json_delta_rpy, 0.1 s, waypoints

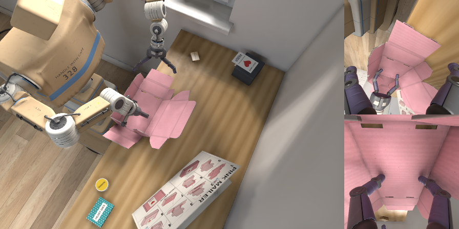R 413 -38 18, 0 29 -96, -100 2 0, 75, tips 0 -46 146, 0 46 146. L 399 163 71, 9 -46 -88, 87 46 -15, 126, tips 0 101 126, 0 -102 129. Base. Camera 755 -367 1152, -15 32 -93, 89 45 1

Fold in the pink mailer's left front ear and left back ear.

{"right": {"position": {"x": -0.4, "y": -1.5, "z": -11.6}, "rotation": {"roll": -0.2, "pitch": -0.2, "yaw": 0.0}, "thumb": {"thumb_x": 0.0, "thumb_y": -1.0, "thumb_z": 0.0}, "index": {"index_x": 0.0, "index_y": 0.3, "index_z": 1.0}}, "left": {"position": {"x": -5.8, "y": 1.4, "z": -24.8}, "rotation": {"roll": -0.8, "pitch": -5.5, "yaw": -12.5}, "thumb": {"thumb_x": 0.0, "thumb_y": -0.5, "thumb_z": 0.5}, "index": {"index_x": 0.0, "index_y": 0.1, "index_z": 0.1}}, "base": {"forward": 0.2, "left": 0.0, "turn_left": 0.0}}
